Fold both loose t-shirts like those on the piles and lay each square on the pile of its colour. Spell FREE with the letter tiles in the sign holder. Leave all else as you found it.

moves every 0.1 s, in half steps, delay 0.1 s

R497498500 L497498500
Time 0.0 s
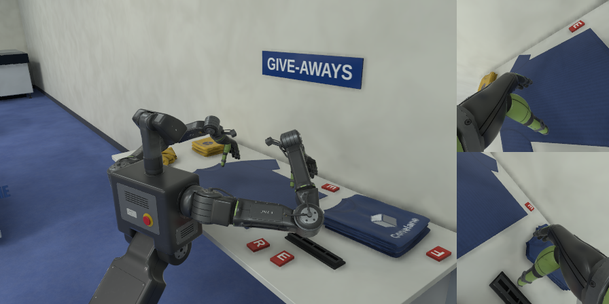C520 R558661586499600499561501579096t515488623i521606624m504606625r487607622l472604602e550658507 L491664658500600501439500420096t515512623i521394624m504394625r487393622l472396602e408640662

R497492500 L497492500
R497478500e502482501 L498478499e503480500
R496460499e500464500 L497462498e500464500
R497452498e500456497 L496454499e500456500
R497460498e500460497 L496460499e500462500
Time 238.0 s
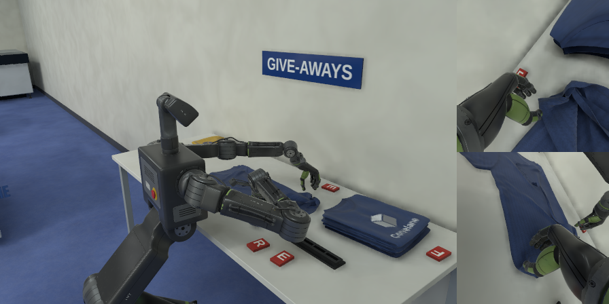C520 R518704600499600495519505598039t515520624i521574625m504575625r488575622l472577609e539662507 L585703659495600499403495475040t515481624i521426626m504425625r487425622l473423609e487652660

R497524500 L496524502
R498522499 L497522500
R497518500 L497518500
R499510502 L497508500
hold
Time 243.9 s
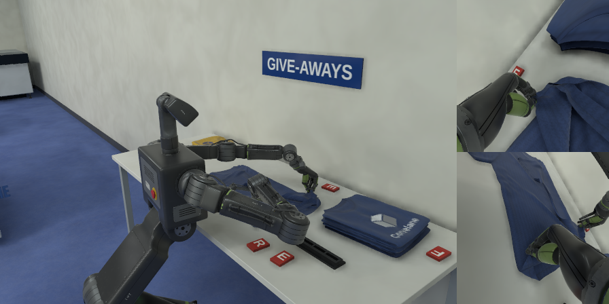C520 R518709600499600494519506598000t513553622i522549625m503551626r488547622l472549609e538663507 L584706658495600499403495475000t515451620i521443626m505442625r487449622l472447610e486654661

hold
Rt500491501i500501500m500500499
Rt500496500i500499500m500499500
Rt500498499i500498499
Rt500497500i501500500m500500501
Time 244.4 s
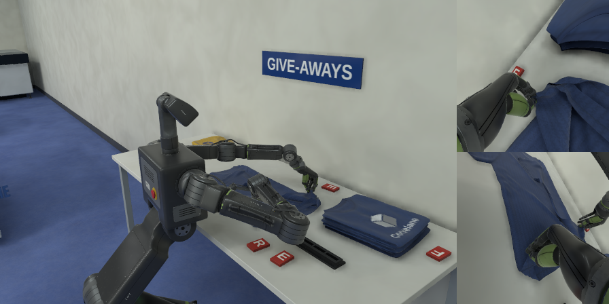C520 R518709600499600494519506598000t513548622i523551626m503551626r488550622l472553609e538663507 L584706658495600499403495475000t515451620i521443626m505442625r487449622l472447610e486654661

Rt500498500m499500500 L497496500
L495486494501500498500
L493472485501500496500
Rm500501500 L491466481501500496500
L490468480501500496500
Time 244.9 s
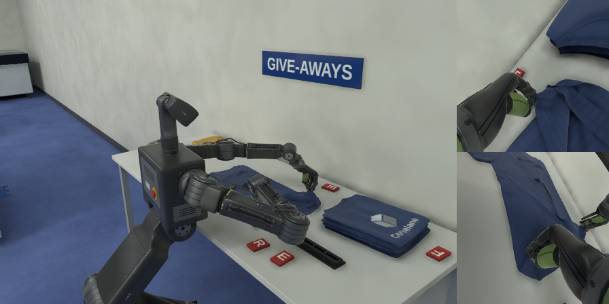C520 R518709600499600494519506598000t513547621i524550626m502550626r488550622l472553609e538663507 L583703656497600499403497475000t515451620i521443626m505442625r487449622l472447610e486653662

L492472474501500496500
L492480474501500496500
L493488470
L490494466
L488498459
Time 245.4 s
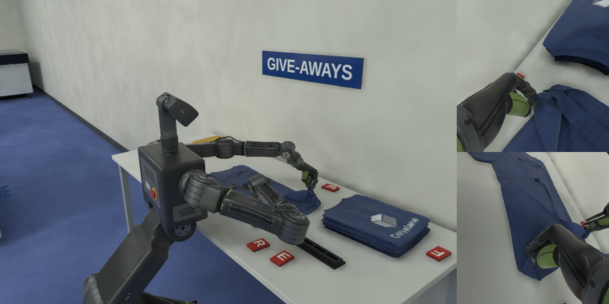C520 R518709600499600494519506598000t513547621i524550626m502551626r488550622l472553609e538663507 L582698649500600500403500475000t515451620i521443626m505442625r487449622l472447610e484652665

Rt499498500 L488498456
L489498455
L487498453
L487498453
L489496455e509492484
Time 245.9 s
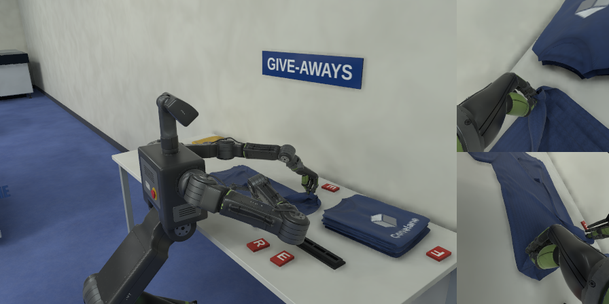C520 R518709600499600494519506598000t513547621i523550626m502550626r488550622l472553609e538663507 L580698637500600500403500475000t515451620i521443626m505442625r487449622l472447610e485652663

L489500457e509488484
L488502462e505486489
L487508463e507492488
L487512463
L487516463
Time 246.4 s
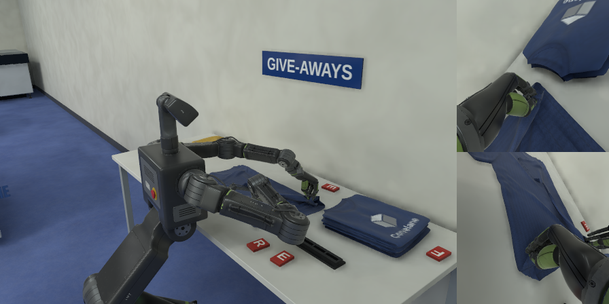C520 R518709600499600494519506598000t513547621i523550626m502551626r488550622l472553609e538663507 L577700626500600500403500475000t515451620i521443626m505442625r487449622l472447610e487650660

L488520466
L489524467
L489526467
L491518478
Ri501501500 L494506491
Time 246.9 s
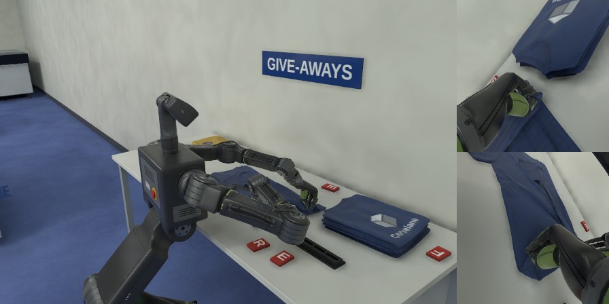C520 R518709600499600494519506598000t513547621i523550626m502551626r488550622l472553609e538663507 L575706617500600500403500475000t515451620i521443626m505442625r487449622l472447610e488653656

hold
hold
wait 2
Ri499499500
Ri500499500
R498496499t499497501i499500500m500501500r500501500l500501500 L497498500t505474484i498523489m500511495r500499500l500499500
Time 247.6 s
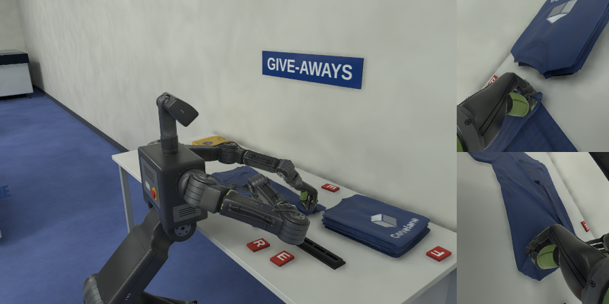C520 R518709600499600494519506598000t513547621i524551626m502551626r488550622l472553609e538663507 L575707616500600500403500475000t515451620i521443626m505442625r487449622l472447610e488654655

R498494499501502498500t499493502i500503501m500504501r500503500l500503500 Lt503491496i499512495m500506498r500496500l500496500
R497490500503504500500t499486502i500510502m500509501r500508500l500506500 L496498499t500510503i499500499m499499500r500491500l499492500
R497490500503504500500t499490501i500508501m500506500r500505500l500504500 L494498498t500513504i499498500r500493500l500494500
R500490500503504500500t500490501i500511501m501508500r500508500l500507500 Lt501520504i499493500m500494500r500492500l501493500
R500490500503504500500t501497501i500506500m501502500r500503500l500504500 L496500499t501511502i500496500m500497500r500498500l501497500
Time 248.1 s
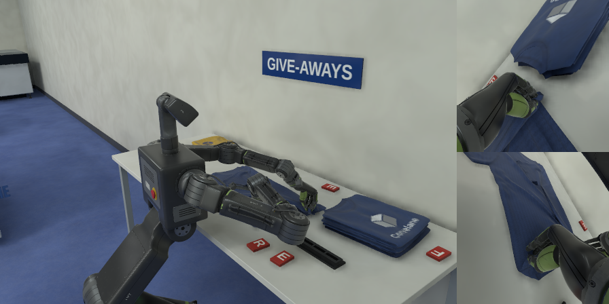C520 R518707600499600496521504598006t512536622i524556627m502558626r488557622l472558609e538663506 L574707616500600500403500475002t514459623i521443625m504442625r487442622l472440610e488654656

R500488500503504500500t501494501i499508499m501506500r500507500l500507500 L496500499t500508500i500493500m500494500r500494500l500493500
R498486499501504498500t501500500i499506499m500501499r500501500l500502500 L494498498t500501500i500498500m500498500r500497500l500496500
R498486499501504498500t501495501i499507498m500506500r500506500l500506500 L493498500t500505500i500494500m500494500r500493500l500493500
R500486500503504500500t501499501i499502499m500501500r500502500l500502500 Lt500502500i500498500m500497500r500497500l500497500
R501484498503504500500t501494501i499505499m500506500r500507500l500506500 L496498499t500506500i500493500m500493500r500493500l500494500
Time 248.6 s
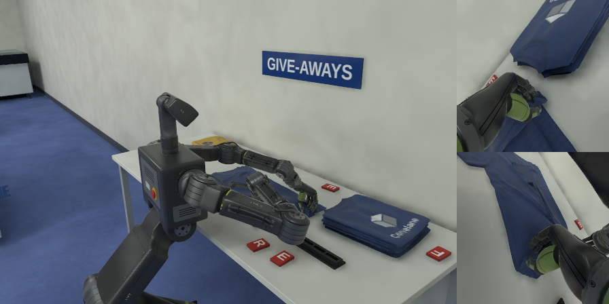C520 R518705600500600498524502597019t513530623i522565627m503564626r488563622l472566609e538662505 L574707615500600500403500475023t515472624i521435625m504435625r487434622l472432610e488654656

R501484498503504500500t501498500i500501499m500501499r500502500l500502500 L494496498t500502500i500498500m500498500r500498500l500498500
R504482498501510498500t501494500i500506499m501506499r500506500l500506500 L494490498t500504500i500495500m500496500r500496500l500496499
R510478497501518498500t501498500i500501500m501502500r500501500l500502500 L494480501i500498500
R518472496500522500500t501494500i499506500m500506500r500506500l501506500 L493466502t500503500i500497500m500497500r500497500l500497500
R526472492500522500500t500497500i500502500m500502500r500502500l501502500 L490456503t500503500i500498500m500498500r500498500l500498500
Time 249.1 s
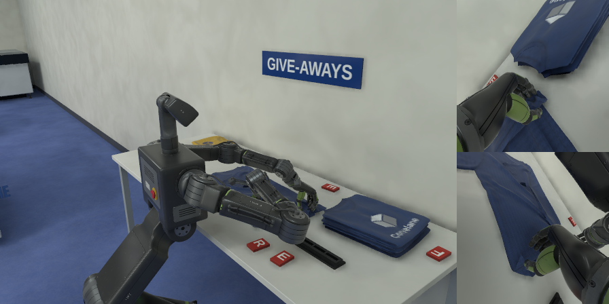C520 R520700599500600500533500594031t515524624i521570625m504570625r487571622l472573610e538661504 L573706615500600500403500475035t515478624i521428625m504428625r487428622l472426609e488654657

R532474491500522500500t500494500i500506500m500506500r500506500l500506500 L489454505i500498500m500498500r500498500l500498500e501470508
R532476491500522500500 L489458505
R530482490500520500500 L487466508
R531488488498516499500 L479476512
R531490488498514499500t500499500 L469480522500498500500
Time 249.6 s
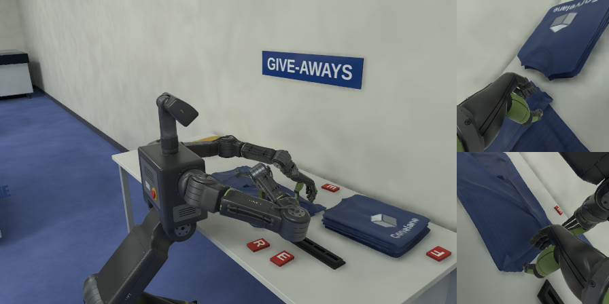C520 R529694597500600500551500586044t515517624i521576625m504577625r487577622l472579610e538657503 L571695616500600500403500475040t515480624i521426625m504426625r487425622l472423609e487648660

R531490488500512500500 L460482530
R531490485500512500500 L452484539
R532492484500512500500i500501500r500501500 L442486545
R535492483500512500500 L435486551499498502500e456494567
R535492483500514500500 L430486558e449488569
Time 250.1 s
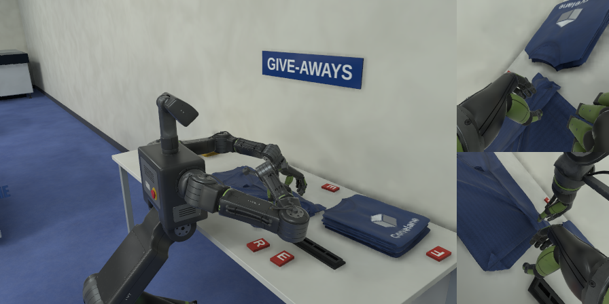C520 R538692593500600500561500579045t515517624i521577625m504577625r487577622l472579610e537656499 L560691624501600500403501474040t515480624i521426625m504426625r487425622l472423609e481647673

R535492483500514500500 L424486563
R536494482498512499500m500501500l500501500 L420488565t500501500
R533492482500512497500 L417488568502498501500
R533492482501512498500 L416488570
R533494482500514500500 L416490570e415494559
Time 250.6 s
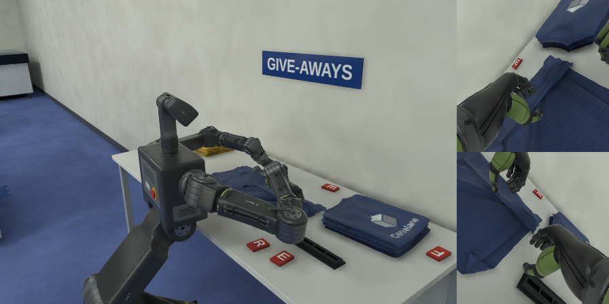C520 R548691588500600500570500571046t515517624i521577625m504578625r487578622l472580610e535654494 L540688641501600500404501473041t515481624i521426625m504426625r487425622l472423609e464645691

R532496484500514500500t500499500e496492492 L416490570e407492556
R530494483500512500500 L417490568499498502500e404492546
R529492484500512500500 L423490565i500499500m500499500r500499500l500499500
R526498485500512500500 L426494560
R525494486501512498500i500501500r500501500 L430492558
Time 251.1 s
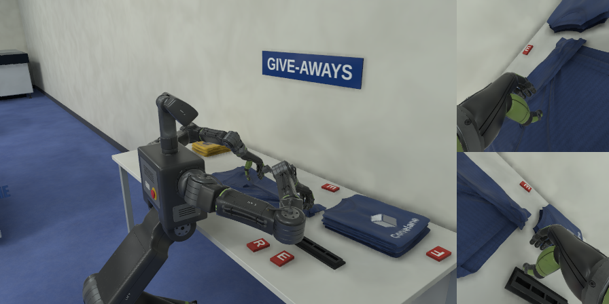C520 R557690583499600500578501562047t515516624i521577625m504578625r487578622l472580610e533653492 L518686659500600500404500472041t515481624i521425625m504425625r487425622l472423609e438644705

R522494487498512499500 L438494551500498500500
R518496489498514499500 L445494544
R517496490500514500500 L456494537
R513498492500512500500 L464494528
R508498496500508500500 L478496516
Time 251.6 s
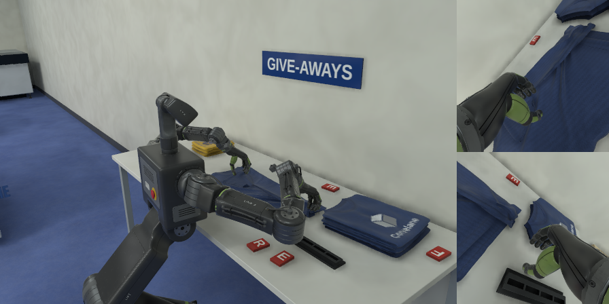C520 R563690580500600500585500552047t515516624i521578625m504578625r487579622l472580610e533652491 L502685672501600500404501471042t515481624i521425625m504425625r487424622l472422609e415644709

R502498497 L491498506
hold
hold
hold
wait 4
B498501501
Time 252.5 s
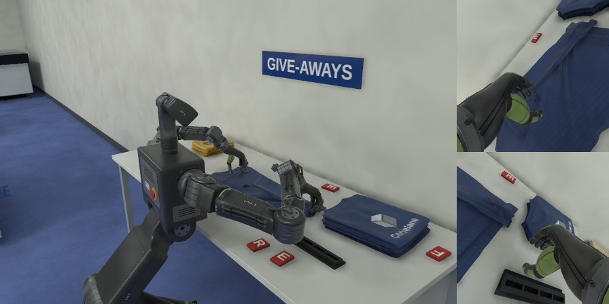C520 R564689579500600500587500549047t515516624i521578625m504578625r487579622l472580610e533652492 L499684674500600500404500471042t515481624i521425625m504425625r487424622l472422609e411644709

B491505503
B479511507
L493496500 B467518512
B457524515
B450528517
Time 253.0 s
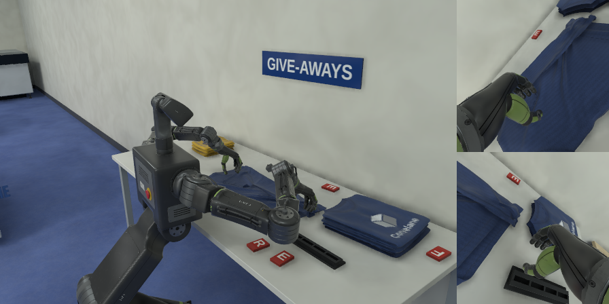C520 R556690582499600500586501551047t515516624i521578625m504578625r487579622l472580610e526652493 L489685675500600500405500469042t515481624i521425625m504425625r487424622l472422609e399644708

L496498502500498500500 B448529518
B450527518
L506500499 B455524516
B464519513
B476513509
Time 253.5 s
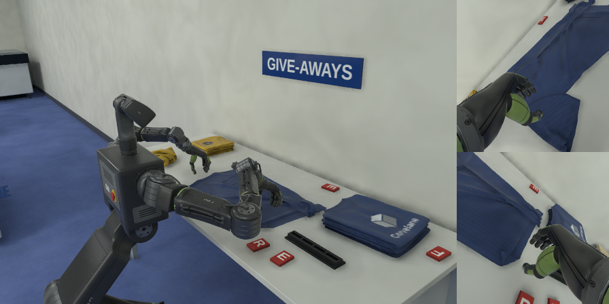C520 R524689590500600500583500556047t515516624i521578625m504578625r487579622l472580610e501652499 L451684679500600500408500462042t515481624i521425625m504425625r487424622l472422609e361644706

B488506505
hold
hold
hold
hold
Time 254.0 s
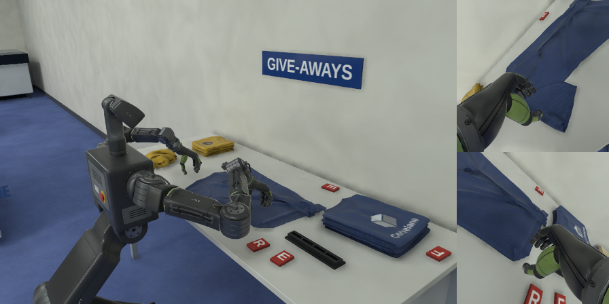C520 R517690591500600500582500558047t515516624i521578625m504578625r487579622l472580610e495653501 L443685679500600500408500460042t515481624i521425625m504425625r487424622l472422609e352644705

hold
hold
hold
hold
R502510504 L492512497
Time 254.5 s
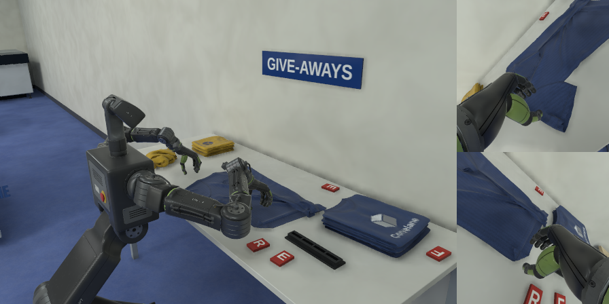C520 R517689591500600500582500558047t515516624i521578625m504578625r487579622l472580610e495652501 L442684679500600500408500460042t515481624i521425625m504425625r487424622l472422609e352644705

R505520511 L486528495
R508530516500502500500 L480540493500498500500
R510534520 L478544493
R510538520 L478548493
R510538517 L480548493
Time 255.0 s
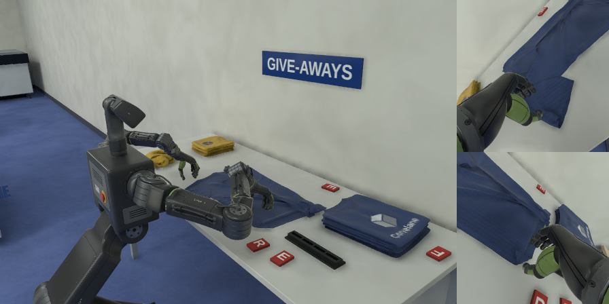C520 R519696595500600500582501557047t515516624i521578625m504578625r487579622l472580610e496655504 L439692678500600500409500460042t515481624i521425625m504425625r487424622l472422609e348646704

R506534512501502498500 L485544494
R504530508 L489538495500498500500
R503528502 L492532497
R500524500 L497526498
R498522499 L498522499
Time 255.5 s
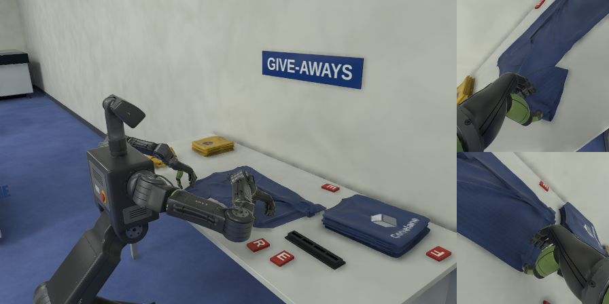C520 R521705598500600500583500556047t515516624i521578625m504578625r487579622l472580610e496660507 L436704677500600500409500459042t515481624i521425625m504425625r487424622l472422609e346650703

R498520499 L498522499
R498520499 L498520499
R498518499 L500516500
R498512499 L498512499
R498508499 L498508499
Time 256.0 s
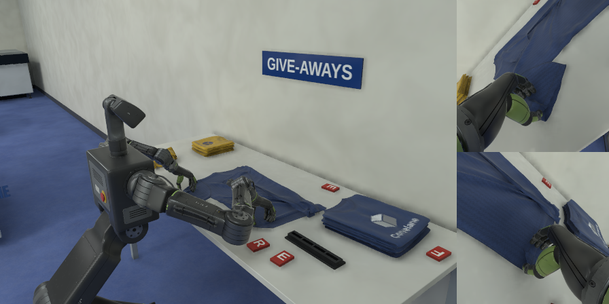C520 R521711598500600500583500556047t515516624i521578625m504578625r487579622l472580610e495662507 L436710677500600500409500459042t515481624i521425625m504425625r487424622l472422609e346653703

R498504499 L498504499
R498502499
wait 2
L498504499
hold
Lm501500501
hold
Ri499500500m500501501
hold
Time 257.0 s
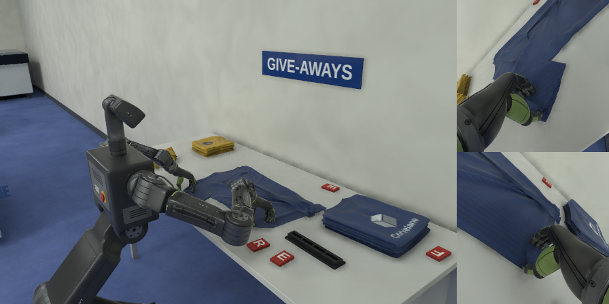C520 R521712598501600500582499557047t515516624i520578625m504578625r487579622l472580610e495663507 L436711677500600500409500459042t515482624i521425625m504425625r487424622l472422609e346653703

hold
Lt501500501
Rm501500500r500496500l500497500 Lt501499500r500504500l500504500
R498502499t501509499i500495499m500497499r500494500l500494500 Lt501491499i500504500m500502500r500506500l500506500
R497502498t502520497i500490499m500494499 L497504498t501482496i500509499m500505499r500506500
R495502496t503534490i500482497m500490498r500496500 L495504496t502471492i499515497m500509498l500503500
Rt504538484i500477494m500487497r500496500l500496500 Lt503469488i499518495m500511497r500504500l500504500
R495500496t502524489i500483495m500489497r500493500l500494500 L494502498t502481493m500509498r500505500l500505500
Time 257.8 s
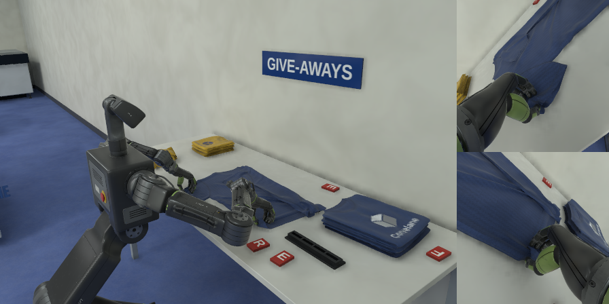C520 R520713598501600500582499557018t517536621i520568624m504571624r487573622l472574610e495663506 L436711677500600500409500459016t516463621i521434624m505431624r487431622l472428609e346653703

Rt500506499i500490498m500493500r500492500l500492500 Lt500496500i500507499m500506500r500506500l501506500
R495498496t499499502i500493499m500496500l501494500 L495500496t500501502i500505500m500502501r500505500l501505500
Rt499496503i500494499m500496500r500495500l501495500 L495500496t500502502m500502501r500505500l500505500
R497500498t499494503i500496499m500497500r500496500l500496500 L494502498t500504502i500504500r500504500l500505500
R497500498r500496500l500497500 L494502498t499504502i500503500r500504500
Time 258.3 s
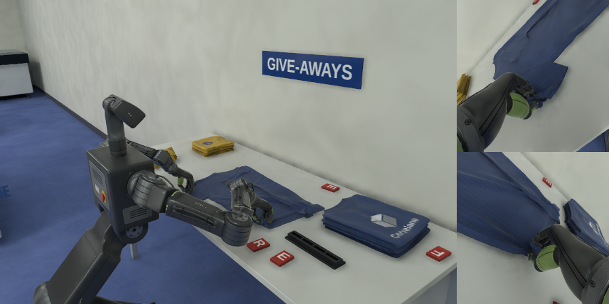C520 R520713597500600500583500556003t517545619i521562624m504564624r487563622l473565610e495663506 L435712676500600500409500459002t516456620i520439624m504439624r487439622l473437609e345653703

R495500496i500497500l500498500 Li500502500
R495500496t500502500i500497500m500498500 L495502496i500502500r500502500l500502500
R495500496t501512496i499492498m500495499l500499500 L495502496t501494498i500505499m500503500r500502500
Rt503522490i499486495m500492497r500499500l500498500 L494502498t501490496i500507498m500504499
R497500498t504527485i499482493m501490496r500498500 L494502498t502481491i500512495m500506498l500501500
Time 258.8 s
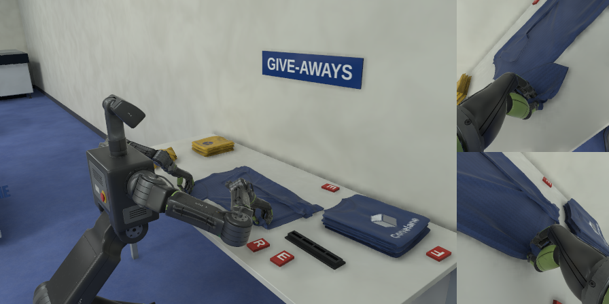C520 R519713597500600500583500556003t516542621i521560624m504561624r487559622l472561610e495663505 L434712676500600500409500459003t516459622i520442624m504441624r487443622l472441609e345653703

R497500498t504529483i500480492m501489496l500498500 Lt503478489i499514495m500507498r500501500l500501500
R495502496t505531481i500479491m501488495r500498500 L495502496t504471483i499519492m500508497l500501500
Rt504532480i498478490m500487495r500498500l500498500 Lt504469481i499521491m500509496r500501500l500501500
R495502496i494479491m500486495r500498500l500498500 L494502498t505467480i499523490m500509496r500502500l500502500
R495502496499500502500 Lt505467479m501509496l500502500
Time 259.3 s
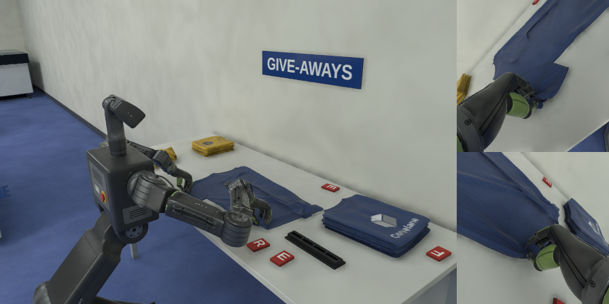C520 R518712596501600500583499556001t518544621i527557624m505561625r487556622l472559610e494663505 L434711676500600500409500459000t517456621i521441624m504445623r487445622l472443609e344653703

Rt506530481m501485494r500498500l500498500 Lt504467479i496524489m501509496r500503500l500503500
Ri492486494m501483494r500498500l500498500 Li495525489
Rt506525484m501483493r500498500l500498500
R501504498i492487494m501482493r500498499l500498500 Lt505468479i498527488m501509496l500501500
Ri493487493m501481492r500498499 Lr500501499
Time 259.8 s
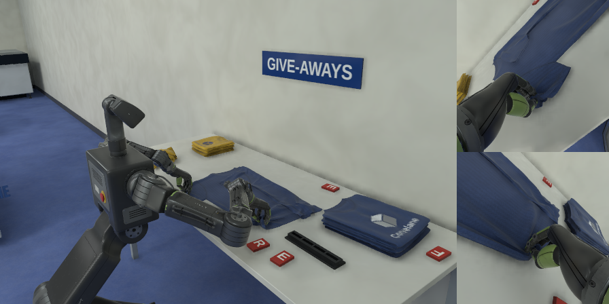C520 R518712596500600500583500556000t514554617i527549623m503562627r487554622l472555610e494663505 L433711675501600500409501459000t516453621i521440626m504447623r487448622l472446609e344653703

Rt506523485r500498500l500498500 Lt506467479m501510496l500501500
Ri495485492 Lr500501500
Ri500482490 Li498528487r500501500
Ri501481490m504480491 Lt506466478l500501500
Rt511523485
R500504497 Lm501510495r500501500
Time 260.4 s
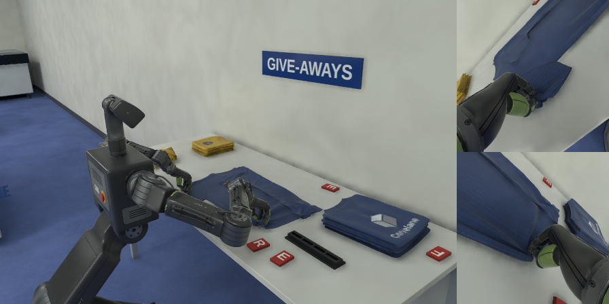C520 R518712596500600500583500556000t510555616i520551623m502563627r487552622l472553610e495663505 L433711676501600500409501459000t516453621i522441626m503447624r487449621l472448609e344653703

R496502495r500499499 L498498499
R493498492 L496492499
R489494487 L497486498
R488492486 L497482498
R487488488 L495480496
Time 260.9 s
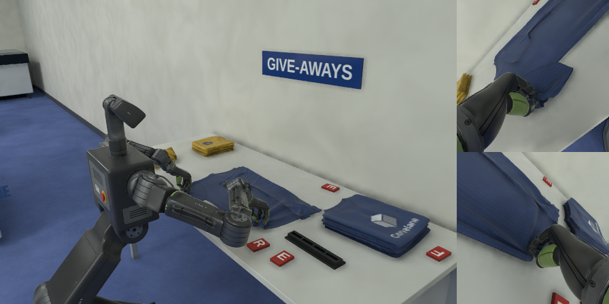C520 R516711594500600500583500556000t510555617i520552623m502563628r487552622l472553610e494662504 L433709675500600500409500459000t516453621i522440626m502448624r487450621l472448609e343652702

R487488491 L495480496
R489488492 L497484498
R493492492 L498488499
hold
R498496499
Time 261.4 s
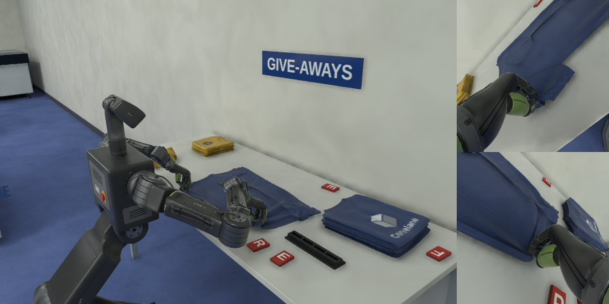C520 R514709592500600500583500556000t510555617i520552623m502563628r487552622l472553610e493661501 L432706675500600500409500459000t516453621i522440626m502448624r487450621l472448609e343651702

hold
hold
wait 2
R500494500e503492500 L503484502
R503490500 L512468507e509486504
R504486501 L517456510e514480505
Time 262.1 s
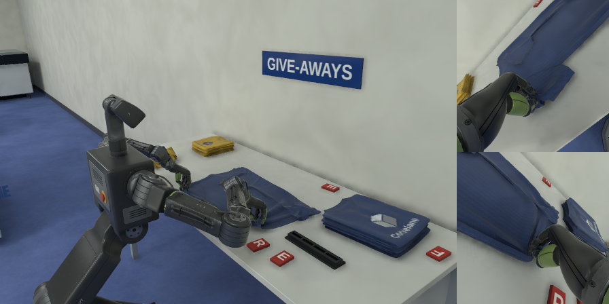C520 R514709593500600500583500556000t510555617i520552623m502563628r487552622l472553610e494660501 L433705675500600500409500459000t516453621i522440626m502448624r487450621l472448609e343651703

R504484501 L522452511
R504484501 L525452513
R506484499 L525454516
R506484502 L527456517
R508486503499502502500 L530458520499498502500
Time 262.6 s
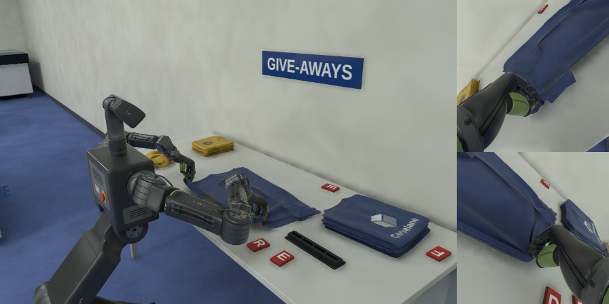C520 R515705593500600500583500556000t510555617i520552623m502563628r487552622l472553610e494659502 L439693679500600500409500459000t516453621i522440626m502448624r487450621l472448609e348647704

R509486504498502503500 L535460520
R511486505498502503500 L538462523500498503500
R511488505498504503500 L539464524499498504500
R511488505 L541468525
R511492505499502502500 L541476525499496502500
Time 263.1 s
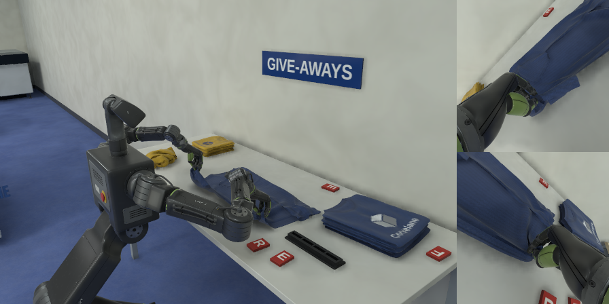C520 R518702595497600498584503554000t510555617i520552623m502563628r487552622l472553610e496658505 L449683685497600499410497457000t516453621i522440626m502448624r487450621l472448609e358644705

R511494505499502504500 L541484525499496502500e542490501
R512496504499502504500r500499500e504496508 L541492525500498503500e541490498
R512496504498502503500e505502516 L543496526500498503500
R511498505496502505500e507502518 L544500525499498502500
R512496507496502505500 L545500526499498502500
